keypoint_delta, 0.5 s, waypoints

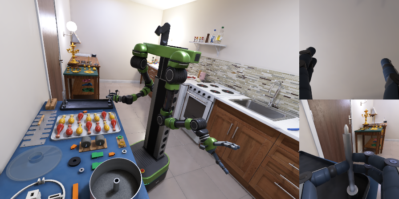R -342 555 1296, -79 4 61, 61 -1 79, 2, tips 0 -8 124, 12 12 130, -12 12 130. L 467 463 490, 48 -8 -88, 3 100 -7, 126, tips 0 75 145, 12 -74 147, -12 -74 147. Base. Camera 652, 6 39 92, 99 -15 0

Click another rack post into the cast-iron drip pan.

R499497502502499504497499496t500520485i500478484m500479485 L498499500501499500500499500 B500500500
